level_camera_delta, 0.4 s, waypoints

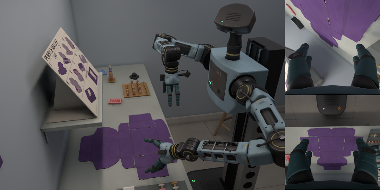R 117 594 1036, 0 100 0, 13 0 -99, 112, tips 19 -66 131, 19 66 131, -19 66 131, -19 -66 131. L 6 752 801, -71 54 46, 0 65 -76, 112, tips 19 66 131, 19 -66 131, -19 -66 131, -19 66 131. Base. Camera 1620, -2 49 87, 100 4 0

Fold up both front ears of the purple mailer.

R500499500500500500500 L572525529498524447500i500500500m500500500 B500500500
